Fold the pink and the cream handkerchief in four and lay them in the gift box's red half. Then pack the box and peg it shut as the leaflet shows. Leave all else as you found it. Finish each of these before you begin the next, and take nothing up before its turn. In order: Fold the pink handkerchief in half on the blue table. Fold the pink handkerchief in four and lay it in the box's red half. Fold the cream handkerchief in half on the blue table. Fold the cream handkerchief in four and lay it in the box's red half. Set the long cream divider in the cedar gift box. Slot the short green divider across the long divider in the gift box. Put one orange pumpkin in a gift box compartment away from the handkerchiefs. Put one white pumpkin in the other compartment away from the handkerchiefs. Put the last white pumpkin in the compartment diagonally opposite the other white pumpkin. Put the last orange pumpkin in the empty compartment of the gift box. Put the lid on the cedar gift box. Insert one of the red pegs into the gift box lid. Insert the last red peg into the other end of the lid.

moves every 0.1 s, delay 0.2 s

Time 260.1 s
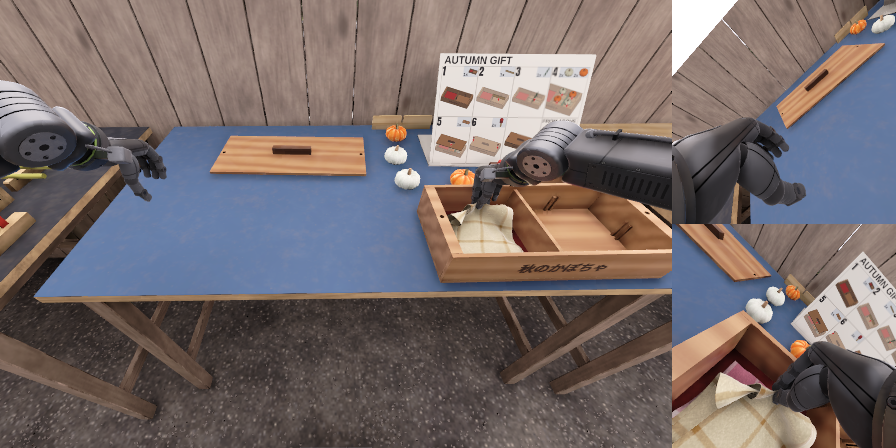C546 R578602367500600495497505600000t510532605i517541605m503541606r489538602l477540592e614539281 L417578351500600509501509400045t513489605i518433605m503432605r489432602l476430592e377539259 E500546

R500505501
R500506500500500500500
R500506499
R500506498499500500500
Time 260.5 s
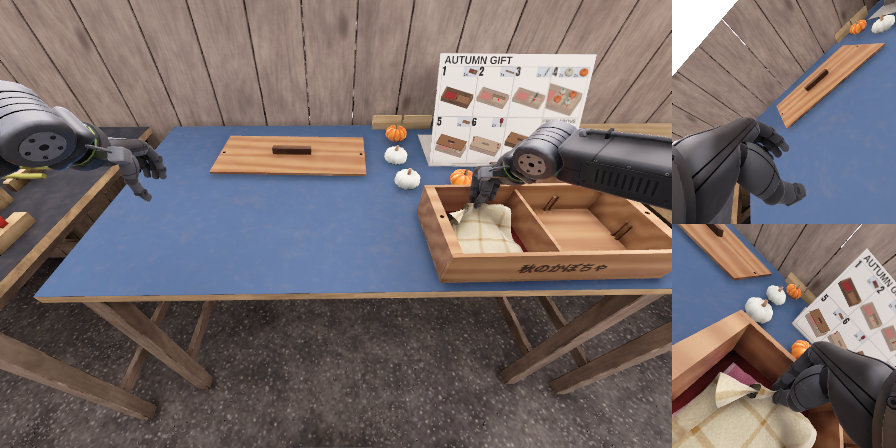C546 R579603368500600494497506600000t510532605i517541605m503541606r489538602l477540592e613540282 L417578351500600509501509400045t513489605i518433605m503432605r489432602l476430592e377539259 E500546

R501505496
R501505495
R501505494
R500505495
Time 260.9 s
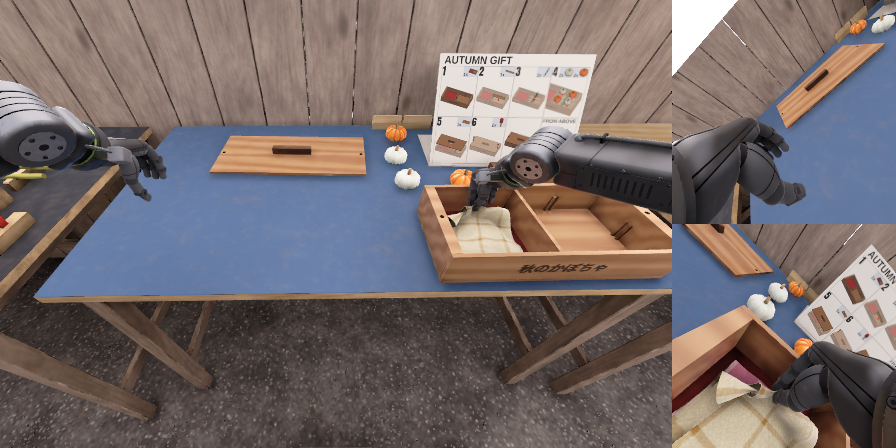C546 R579606368500600493497507600000t510532605i517541605m503541606r489538602l477540592e613541282 L417578351500600509501509400045t513489605i518433605m503432605r489432602l476430592e377539259 E500546

R500503496
R500502497
hold
hold
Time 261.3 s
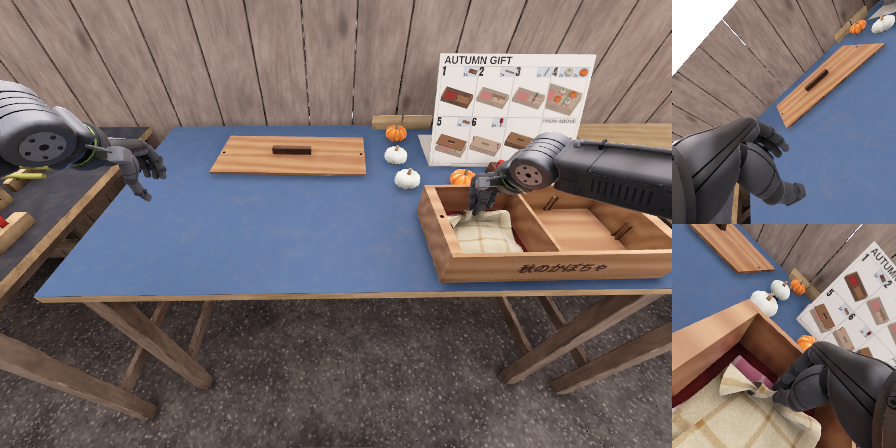C546 R583607368500600493498507600000t510532605i517541605m503541606r489538602l477540592e617541283 L421578353500600509501509400045t513489605i518433605m503432605r489432602l476430592e380539262 E500546

hold
R500500498
R500501498
R500503498
R500504498501500500500e501505500
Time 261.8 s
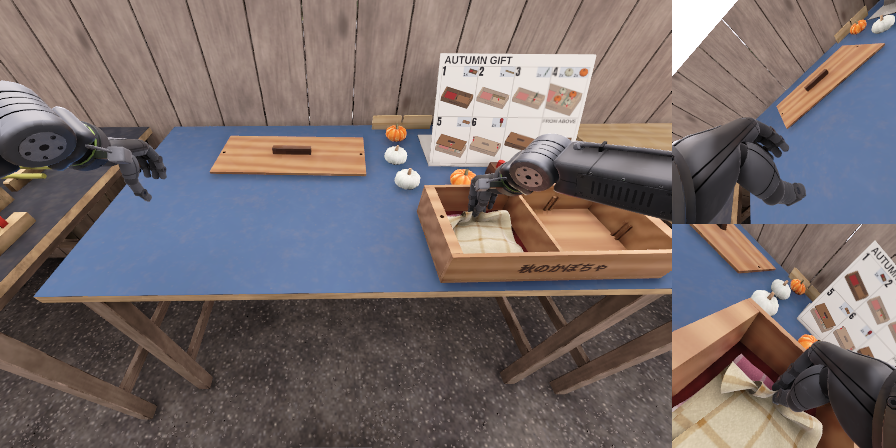C546 R579608366500600493497507600000t510532605i517541605m503541606r489538602l477540592e614542281 L417578351500600509501509400045t513489605i518433605m503432605r489432602l476430592e377539259 E500546

R500505498e501506500
R500505498e501506500
R500503498501500500500
R500502498
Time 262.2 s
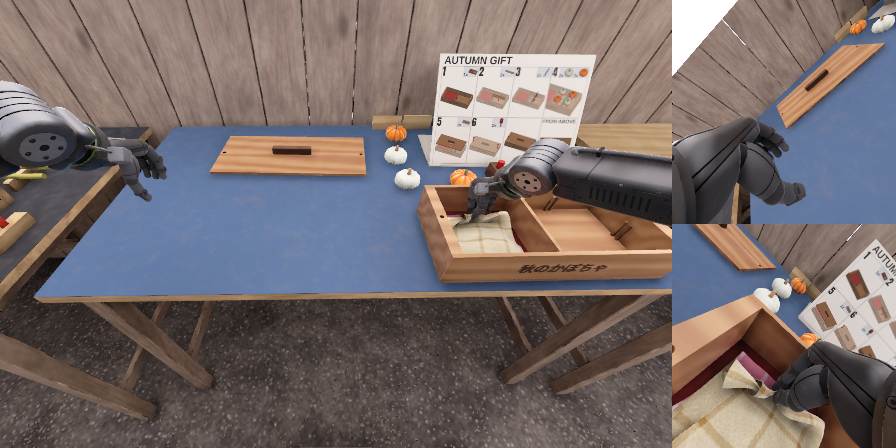C546 R579610366500600494497506600000t510532605i517541605m503541606r489538602l477540592e614543281 L417578351500600509501509400045t513489605i518433605m503432605r489432602l476430592e377539259 E500546

R500502498t504518494i500493497m501496498r500502500l500503500
R500501498t503509497i501499499m501500498r500504500l499504500
R500500498t503498499i501507500m501508499r500509500l499512501
R500499497t503503499i501506501m501503499r500505500l501504500
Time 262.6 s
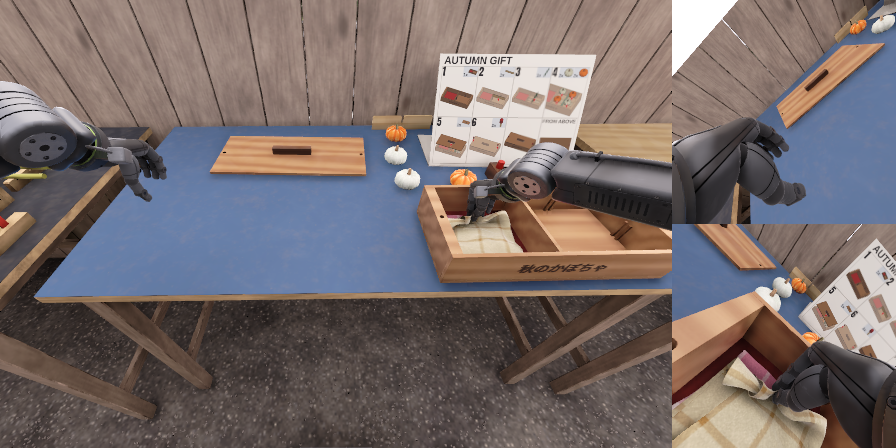C546 R579611365500600495497505600000t510531605i518541605m503542606r489541602l476543592e615544281 L417578351500600509501509400045t513489605i518433605m503432605r489432602l476430592e377539259 E500546

Rt503497500i500510500m500508500r500507500l500506500
R501499497t502498500i500506499m500503500l501503499
Rt500493500i500507499m500507500r500508500l501504499
R500500497t500497500i500501500m500502500r500503500l500504500
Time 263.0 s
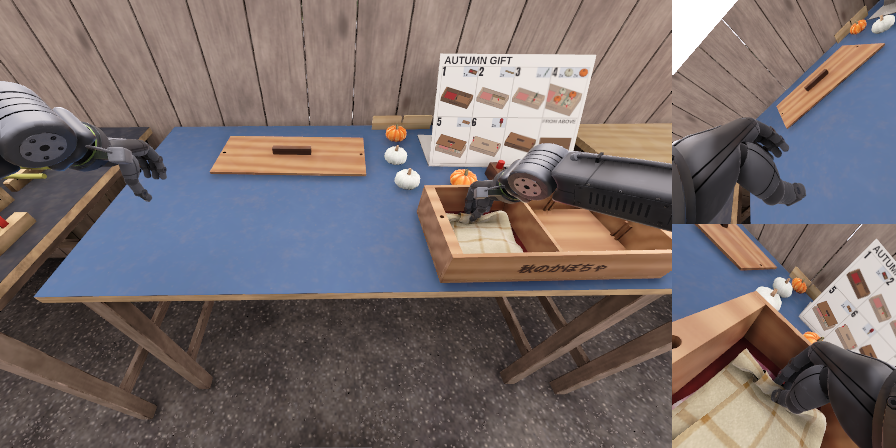C546 R579610365500600495497505600006t513531604i518549605m503549605r489548602l477549592e615544280 L417578351500600509501509400045t513489605i518433605m503432605r489432602l476430592e377539259 E500546

Rt499494500i500505501m500505500r500506500l500507500
R500500497i500502500m500503500r500503500l500505500
Rt500494500i500505500m500505500r500505500l500506500
R500499497t500498500i500502500m500502500r500502500l500502500
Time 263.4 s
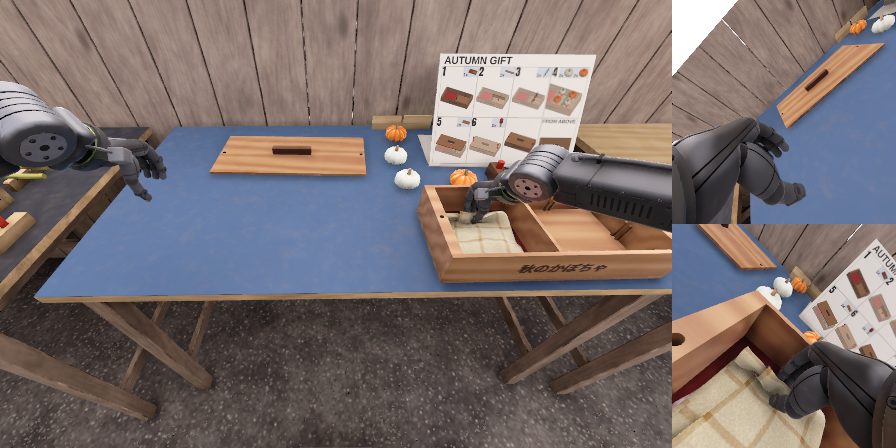C546 R579611364500600495497505600016t513525604i518554605m503554605r489554602l477556592e615544280 L417578351500600509501509400045t513489605i518433605m503432605r489432602l476430592e377539259 E500546

Rt500496500i500504500m500504500r500505500l500504500
R500498497r500503500
R500496498t500497500i500503500r500503500l500503500
R501492498
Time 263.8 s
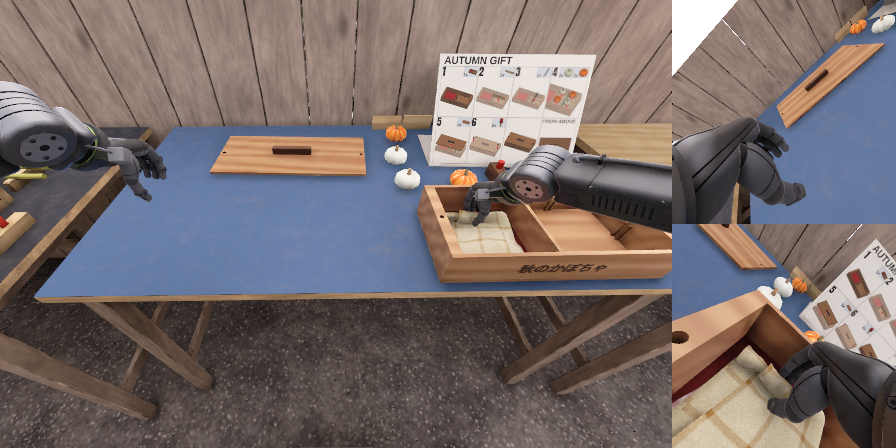C546 R583611365500600495498505600024t512521604i518558605m503558605r489559602l477560592e619544281 L421578353500600509501509400045t513489605i518433605m503432605r489432602l476430592e380539262 E500546

R501485499501500500500
R502478499502500500500t500499500m500501500l500501500
R503471500503500500500
R505468500503500500500
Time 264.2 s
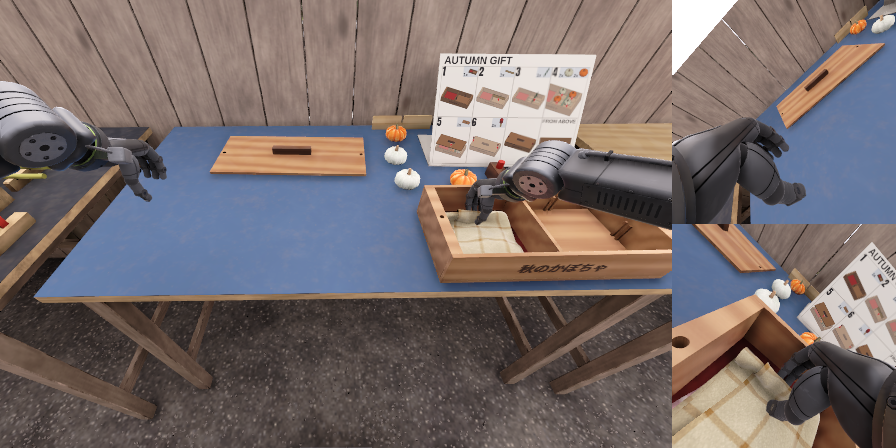C546 R579605363500600496497504600027t512519604i518559605m503559605r489560602l477562592e616543278 L417578351500600509501509400045t513489605i518433605m503432605r489432602l476430592e377539259 E500546

R507467501
R508466502502500500500
R511466503503500500500e501490495
R513468503503500500500t500499500i500501500r500501500
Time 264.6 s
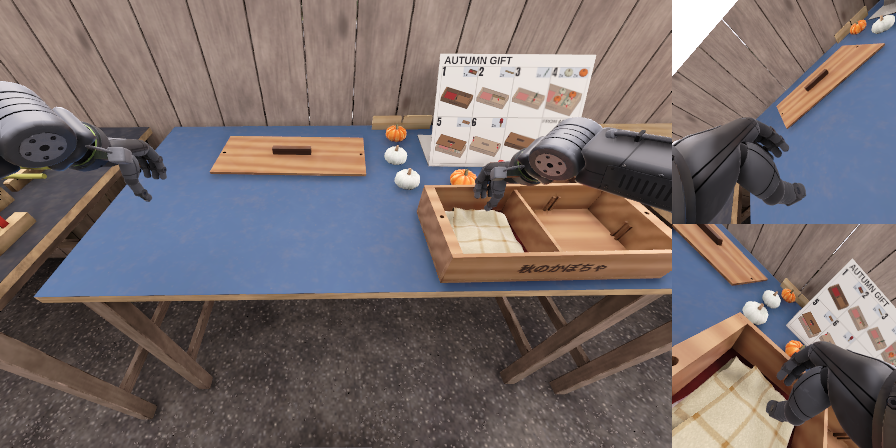C546 R581595364500600499497501600028t512519604i518559605m503560605r489560602l477562592e618541275 L417578351500600509501509400045t513489605i518433605m503432605r489432602l476430592e377539259 E500546

R516469504503500500500
R517470506503500500500m500501500l500501500
R519471507503500500500
R519473507503500500500
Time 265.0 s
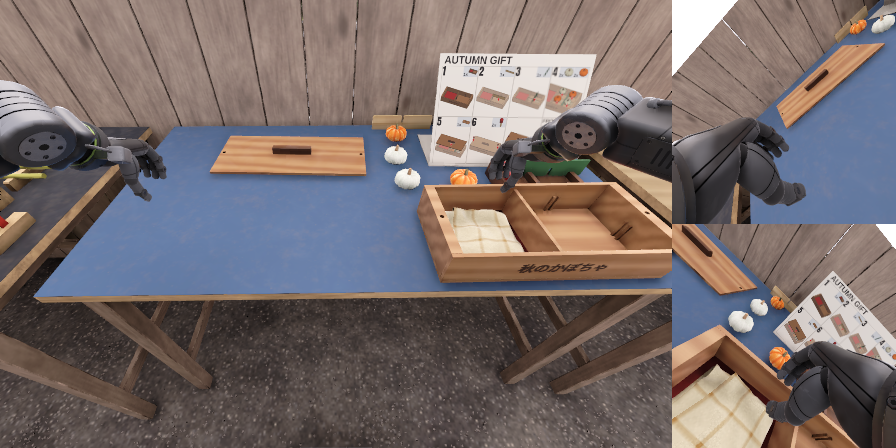C546 R586584366500600502497498600029t512518604i518560605m503560605r489561602l477562592e619538273 L417578351500600509501509400045t513489605i518433605m503432605r489432602l476430592e377539259 E500546

R519476507
R518479506
R514484505
R510489503
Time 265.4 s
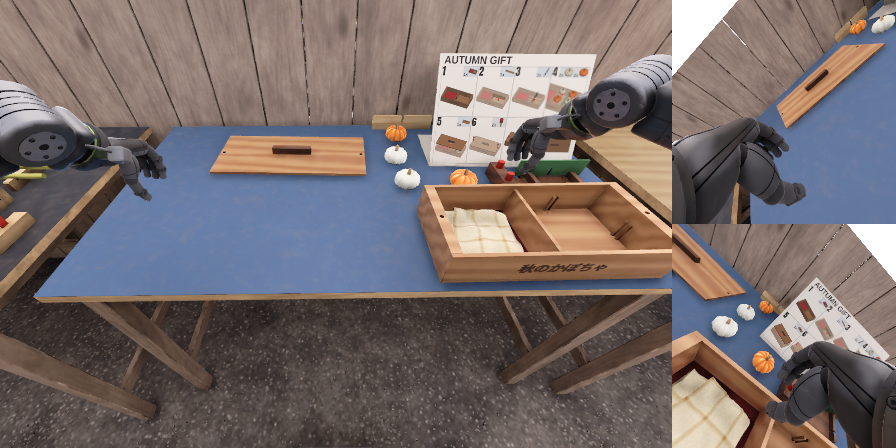C546 R597575371499600505498495600030t512518604i518560605m503561605r489561602l477563592e622537274 L421578353500600509501509400045t513489605i518433605m503432605r489432602l476430592e380539262 E500546

hold
R503497500
hold
hold
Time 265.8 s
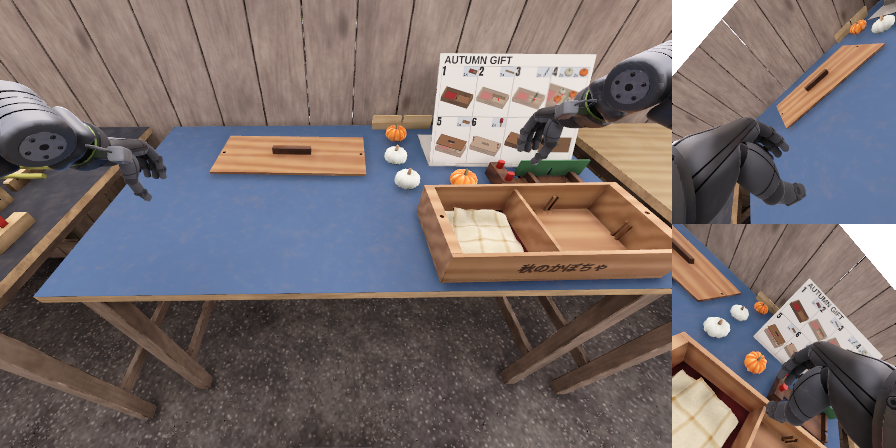C546 R599573372500600505498495600030t512518604i518560605m503561605r489561602l477563592e622536274 L421578353500600509501509400045t513489605i518433605m503432605r489432602l476430592e380539262 E500546

hold
R495500499501500500500 L497499494500499500500
R490501499t500501500 L494499487500497500500
R481502500502499500500m500499500e497496503 L489497477499495500500
R474503500502498500500m500500501l500499500 L485496468499494500500
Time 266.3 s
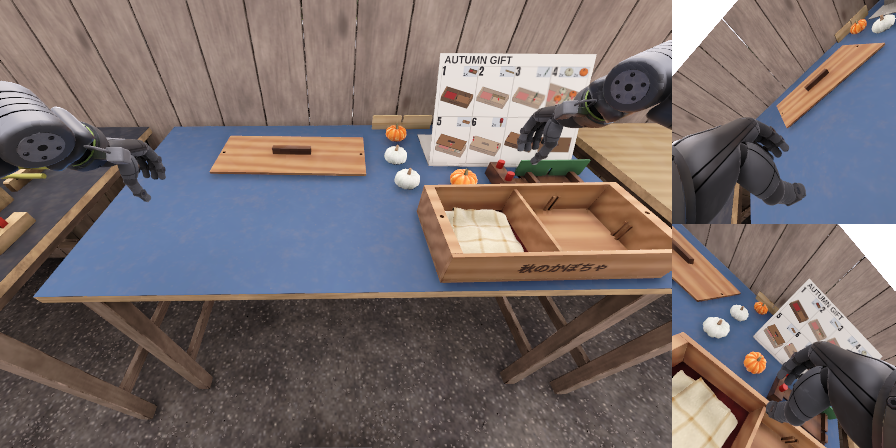C546 R598573372500600505498495600030t512518604i518560605m503561605r489561602l477563592e622536274 L420578352500600508502508400045t513489605i518433605m503432605r489432602l476430592e379540260 E500546

R466504501503497500500m500499500 L480496459498492500500
R461505501503497500500r500499500 L477496453498491500500
R458505502503497500500i500499500 L476496450498490500500
R459505502503498500500i499500500 L476496450497490500500
